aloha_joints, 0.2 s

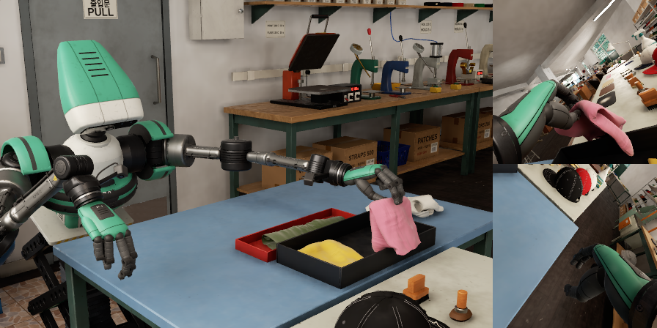R joints 86 35 -33 84 48 -92 17, 693 -239 87, 0 0 -100, 99 12 0, 43, tips 15 18 124, 24 76 125, 6 76 125, -10 41 66, -22 39 60. L joints 111 29 -87 34 19 -20 69, 916 377 146, 73 17 -66, -64 -17 -75, 1, tips 14 -42 122, 23 -57 124, 6 -57 124, -10 -43 56, -22 -41 51. Torso joints 98. Base. Camera 1678 -725 555, -74 63 -23, 65 76 -1
[1.936, 0.513, -1.510, 0.597, 0.334, -0.353, 1.211, 0.01, 0.014, -0.042, 0.122, 0.023, -0.057, 0.124, 0.006, -0.057, 0.124, -0.010, -0.043, 0.056, -0.022, -0.041, 0.051, 1.502, 0.609, -0.574, 1.465, 0.831, -1.614, 0.302, 0.45, 0.015, 0.018, 0.124, 0.024, 0.076, 0.125, 0.006, 0.076, 0.125, -0.010, 0.041, 0.066, -0.022, 0.039, 0.060, 0.098, 0.000, 0.000, 0.000]

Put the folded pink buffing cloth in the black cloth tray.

[1.911, 0.586, -1.491, 0.718, 0.279, -0.377, 1.255, 0.00, 0.017, -0.050, 0.119, 0.022, -0.052, 0.123, 0.006, -0.054, 0.122, -0.011, -0.043, 0.057, -0.022, -0.041, 0.051, 1.502, 0.609, -0.574, 1.466, 0.830, -1.614, 0.303, 0.45, 0.015, 0.018, 0.124, 0.024, 0.076, 0.125, 0.006, 0.076, 0.125, -0.010, 0.041, 0.066, -0.021, 0.040, 0.059, 0.098, 0.000, 0.000, 0.000]
